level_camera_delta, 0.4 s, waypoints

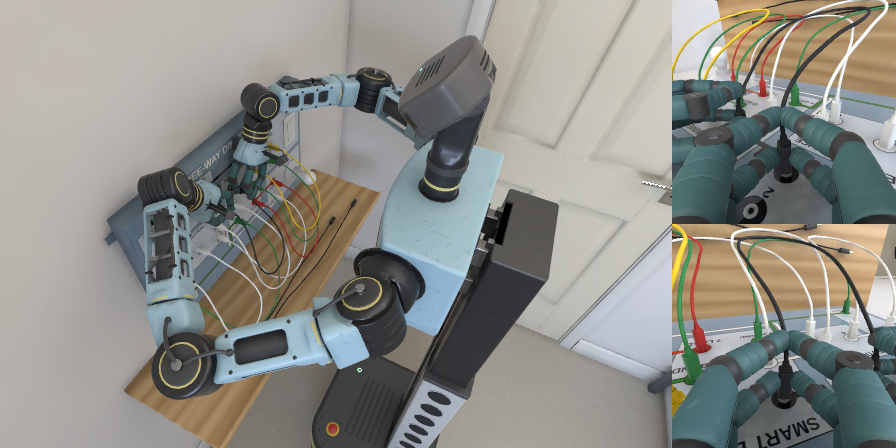R -189 684 733, -21 94 -28, -39 -34 -86, 0, tips 19 -2 131, 19 7 132, -19 12 130, -19 -10 130. L -230 669 653, 21 79 58, -39 61 -69, 0, tips 19 3 131, 19 -7 132, -19 -10 131, -19 11 130. Base. Camera 1016, 3 74 68, 100 -5 0

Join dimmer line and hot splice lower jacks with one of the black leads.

R490500505500500500500t500528480i500459467m500462472r500536473 L488500506500499500500t500473481i500540467m500538472r500462473 B500500500
